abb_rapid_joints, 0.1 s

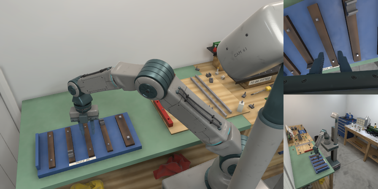R joints -51 44 -14 78 18 66 49, 477 420 87, -14 4 -99, -29 -96 0, 33. Torso joints 509. Camera -251 472 846, 72 -30 -63, -40 -92 -1
MoveAbsJ [-51.2,43.5,-14.3,77.6,18.4,65.7,49.0], vmax, fine, tool0;
g_MoveTo 32.6;
Set_torso [508.6];

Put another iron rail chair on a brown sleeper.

MoveAbsJ [-48.2,41.6,-16.2,81.5,18.8,63.6,49.9], vmax, fine, tool0;
